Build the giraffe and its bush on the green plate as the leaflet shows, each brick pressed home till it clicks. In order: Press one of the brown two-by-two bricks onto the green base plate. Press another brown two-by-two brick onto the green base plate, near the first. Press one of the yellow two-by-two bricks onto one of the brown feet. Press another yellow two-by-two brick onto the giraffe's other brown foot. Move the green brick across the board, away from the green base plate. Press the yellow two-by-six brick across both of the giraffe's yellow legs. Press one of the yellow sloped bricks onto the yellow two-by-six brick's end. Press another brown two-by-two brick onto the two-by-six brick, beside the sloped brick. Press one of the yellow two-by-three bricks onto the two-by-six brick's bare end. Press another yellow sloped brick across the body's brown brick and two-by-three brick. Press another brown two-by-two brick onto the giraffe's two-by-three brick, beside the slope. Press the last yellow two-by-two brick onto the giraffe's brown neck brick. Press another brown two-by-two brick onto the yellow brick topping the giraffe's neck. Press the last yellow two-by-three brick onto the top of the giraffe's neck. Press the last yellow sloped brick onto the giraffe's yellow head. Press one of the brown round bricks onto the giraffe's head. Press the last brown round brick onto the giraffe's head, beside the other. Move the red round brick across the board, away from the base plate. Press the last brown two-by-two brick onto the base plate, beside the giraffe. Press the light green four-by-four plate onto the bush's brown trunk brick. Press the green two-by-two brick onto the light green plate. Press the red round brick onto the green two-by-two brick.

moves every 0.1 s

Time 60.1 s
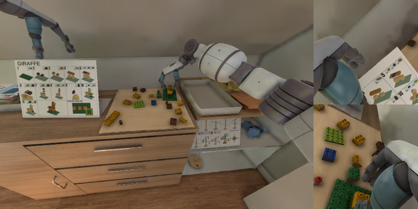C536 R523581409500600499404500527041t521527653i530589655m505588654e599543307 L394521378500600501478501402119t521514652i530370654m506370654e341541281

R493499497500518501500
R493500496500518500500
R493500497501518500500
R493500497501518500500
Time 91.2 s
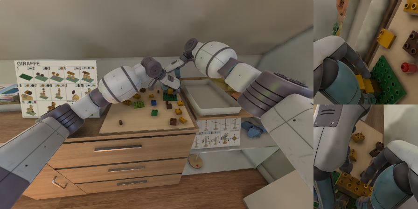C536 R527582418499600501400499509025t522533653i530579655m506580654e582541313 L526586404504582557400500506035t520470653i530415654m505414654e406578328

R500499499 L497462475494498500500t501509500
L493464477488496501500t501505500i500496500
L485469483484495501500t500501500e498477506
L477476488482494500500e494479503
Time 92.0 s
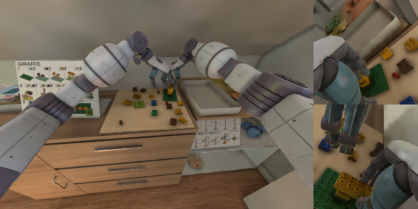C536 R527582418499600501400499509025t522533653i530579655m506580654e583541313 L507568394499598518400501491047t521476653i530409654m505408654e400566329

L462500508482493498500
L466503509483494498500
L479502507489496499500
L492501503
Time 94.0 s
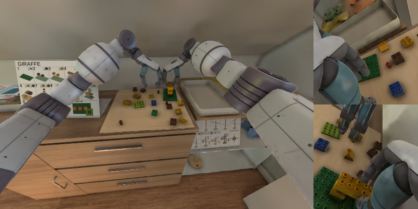C536 R527581421499600498400499509025t521533653i530579655m506580654e572538316 L495569396500600499401500484047t521476653i530409654m505408654e397566328

R500500501
hold
hold
hold
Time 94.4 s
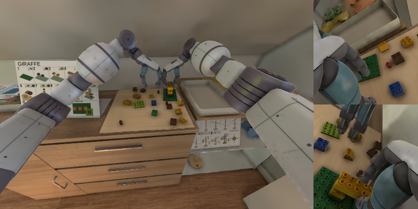C536 R527581421499600498400499509025t521533653i530579655m506580654e572538316 L495569396500600499401500484047t521476653i530409654m505408654e397566328

R501502499
R500504499
R500505500
R499504500
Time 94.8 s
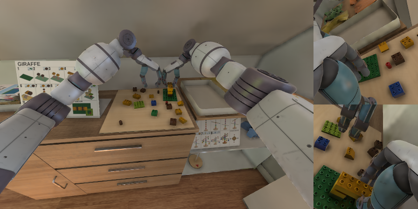C536 R527583421499600498400499509025t521533653i530579655m506580654e572539316 L495569396500600499401500484047t521476653i530409654m505408654e396566328

L500500500
R500501499
R501501499
R501501500
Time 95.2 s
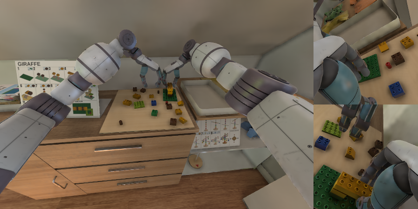C536 R527583421499600499400499509025t521533653i530579655m506580654e573540316 L495569396500600499401500484047t521476653i530409654m505408654e396566328

R501501501
R500501502
hold
R498501501
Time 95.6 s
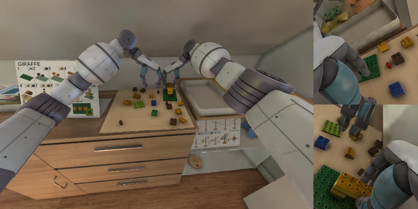C536 R527583421499600498400499509025t521533653i530579655m506580654e572539316 L495569396500600499401500484047t521476653i530409654m505408654e396566328

R498501500
R499501499
hold
R501501499
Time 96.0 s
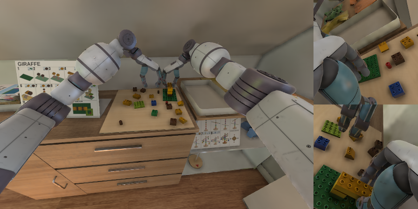C536 R526583421499600499400499509025t521533653i530579655m506580654e572539316 L495569396500600499401500484047t521476653i530409654m505408654e396566328

hold
R501502500
R500504501
R500506501
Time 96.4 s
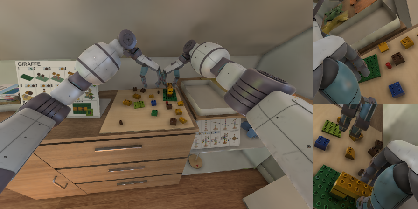C536 R527583421499600499400499509025t521533653i530579655m506580654e573540316 L495569396500600499401500484047t521476653i530409654m505408654e396566328

R500508501
R501510501
R501511501
R501513501
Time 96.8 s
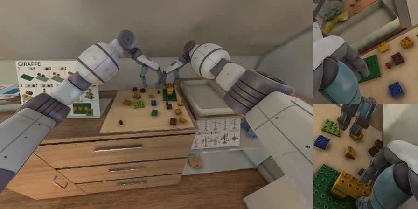C536 R527584421499600499400499509025t521534653i530579654m506580654e572540316 L495569396500600499401500484047t521476653i530409654m505408654e397566328

R500514501500500500500
R501516501
R501517501
R501518501
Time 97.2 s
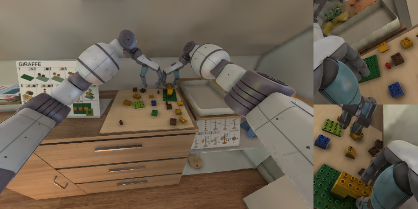C536 R527585422498600500400499509025t521534652i530579654m506580654e573541316 L495569396500600499401500484047t521476653i530409654m505408654e397566329

hold
R500502502
hold
hold
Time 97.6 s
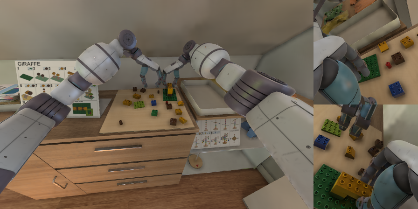C536 R526584421499600499400499509025t521533652i530579654m506580654e573540315 L495569396500600499401500484047t521476653i530409654m505408654e396566328

R501503500
hold
hold
R501503500t503523494i499485496m500493498 Lt500499500i500501500m501501500
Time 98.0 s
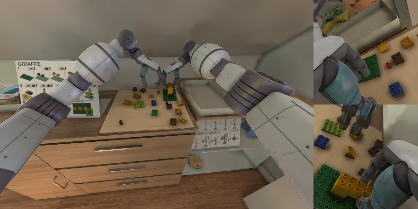C536 R526584421499600499400499509025t521533652i530579654m506580654e573541316 L495569396500600499401500484047t521476653i530409654m505408654e397566328

Rt501508498i500495498m500498499 Lt500496500
R501502500t500499500i501500500m500500499 Lt500499500
Ri500501500m500501500 Lt500497500i500501500m500501500
R500501500t500499500 Lt500501500i500500501
R500499500i500501500m500501500
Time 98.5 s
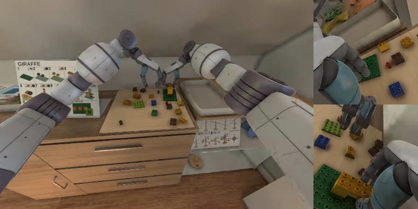C536 R527584421499600499400499509030t521531653i530581655m505582654e573541316 L495569396500600499401500484043t521473653i530410654m506409654e396566328

R500493500t500497500i500503500m500503500
R501487499500501500500t500494500i500509500m500507500
R503479494500505500500t501492500i499509499m500507500 Li500500499
R507475487500510500500t501496500
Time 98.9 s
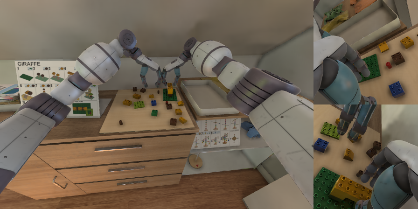C536 R527579420499600499401499512041t521526653i530588655m505588654e577539315 L495569396500600499401500484045t521475653i530410655m506409654e397566328

R512475481500514500500t501499500i500502500e558498483
R514479477500517500500e562497477
R513481476500518501500
R512482475501518501500
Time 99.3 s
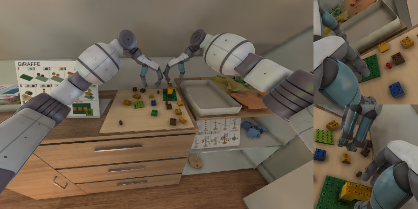C536 R532570412500600499406500534045t521525653i530590655m505590654e600538306 L495569396500600499401500484045t521475653i530409654m506409654e396566328

R512483475500518501500t500501501
R513483475500518501500
R513482475500518501500
R513482475500518500500e533484476
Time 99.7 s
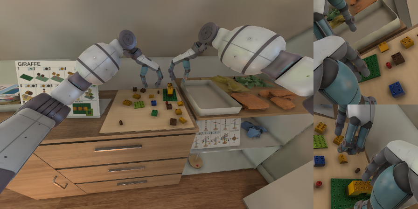C536 R537563401499600500418499558044t521526654i530590655m505590654e618535296 L495569396500600499401500484045t521475653i530409654m506409654e396566328

R513483476499518500500e530480475
R513483476499518500500e527484476
R513483476500518500500e525485476
R513484476500518500500
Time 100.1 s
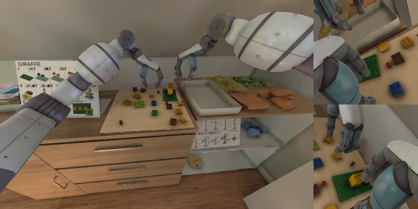C536 R542556391500600500437500577044t521526654i530590655m505590654e629528286 L495570396500600499401500484045t521475653i530409654m506409654e396566328

R513483476500518500500
R513484475499518500500
R512483476499518500500
R512483476499518500500e512481482
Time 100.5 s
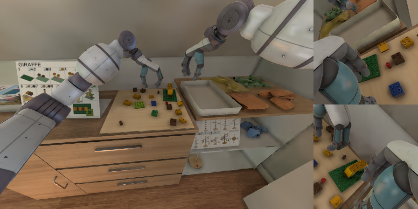C536 R548549381499600500460500591044t521526654i530590655m505590654e637522277 L495570396500600499401500484045t521475653i530409654m506409654e396566328

R513483476499518500500
R513483475500518499500
R513483475500518499500
R513483476499518499500
